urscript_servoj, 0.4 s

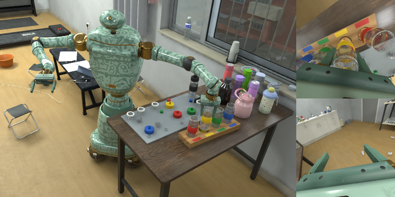R joints 70 83 -75 129 12 -36 -88, 558 -310 975, 92 25 -30, 26 -97 -1, 110. L joints 91 76 -75 51 122 -112 16, 444 687 911, 1 0 -100, 8 -100 0, 61. Torso joints 246. Base. Camera 1811 528 1840, -83 -13 -54, -19 98 6
servoj([1.2288, 1.4556, -1.3155, 2.2573, 0.2046, -0.6330, -1.5394]) # right
rq_move(0) # right
servoj([1.5876, 1.3310, -1.3076, 0.8978, 2.1263, -1.9514, 0.2782]) # left
rq_move(113) # left
set_torso([0.246])
set_base([0.000, 0.000, 0.0000])

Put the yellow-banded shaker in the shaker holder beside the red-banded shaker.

servoj([1.5582, 1.3323, -1.3104, 0.9008, 2.1200, -1.9105, 0.2602]) # left
rq_move(136) # left
set_base([0.000, 0.000, -0.0003])
